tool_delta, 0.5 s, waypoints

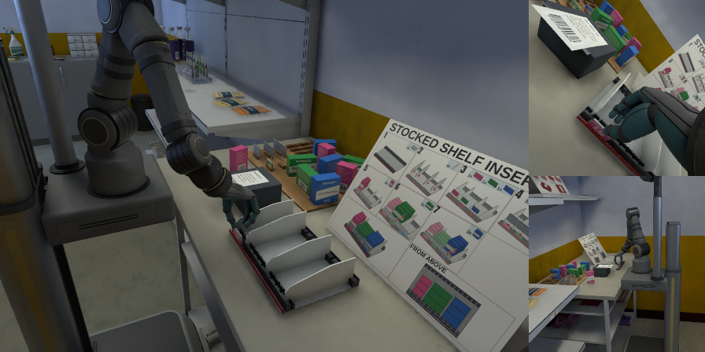R -43 439 657, 2 100 -1, 89 -1 46, 14, tips 13 26 105, 18 52 106, 4 53 105. Base. Camera 495, 1 44 90, 100 -3 0

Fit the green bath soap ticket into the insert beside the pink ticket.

R594621442501501502501t500500500i500500500m500500500
